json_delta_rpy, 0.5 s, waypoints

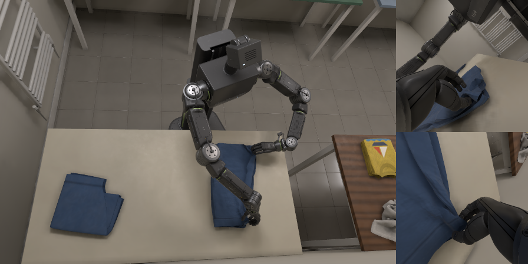R 709 -181 47, 23 -53 -82, 40 81 -42, 26, tips 12 20 104, 17 59 105, 3 59 105, -10 59 102, -23 61 92. L 397 68 39, -20 -54 -82, 28 77 -58, 22, tips 13 -24 105, 18 -59 106, 4 -58 105, -11 -57 102, -23 -58 92. Base. Camera 649 -624 1445, -31 28 -91, 45 89 12

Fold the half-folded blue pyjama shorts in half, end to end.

{"right": {"position": {"x": -18.7, "y": 15.0, "z": 79.4}, "rotation": {"roll": 14.9, "pitch": -3.3, "yaw": -3.9}, "thumb": {"thumb_x": 0.2, "thumb_y": -0.5, "thumb_z": 0.1}, "index": {"index_x": 0.0, "index_y": 0.1, "index_z": 0.0}, "middle": {"middle_x": 0.0, "middle_y": 0.1, "middle_z": 0.0}, "ring": {"ring_x": 0.0, "ring_y": 0.1, "ring_z": 0.0}, "little": {"little_x": 0.1, "little_y": 0.2, "little_z": 0.0}}, "left": {"position": {"x": 28.8, "y": 46.6, "z": 72.8}, "rotation": {"roll": 9.4, "pitch": -3.5, "yaw": 7.8}, "grip": 0.33, "thumb": {"thumb_x": 0.0, "thumb_y": 4.2, "thumb_z": -0.5}, "index": {"index_x": 0.0, "index_y": -0.3, "index_z": 0.2}, "middle": {"middle_x": 0.0, "middle_y": -1.2, "middle_z": -0.6}, "ring": {"ring_x": 0.0, "ring_y": -2.5, "ring_z": 0.0}, "little": {"little_x": 0.0, "little_y": -2.5, "little_z": -0.1}}, "base": {"forward": -0.1, "left": -0.2, "turn_left": 0.0}}
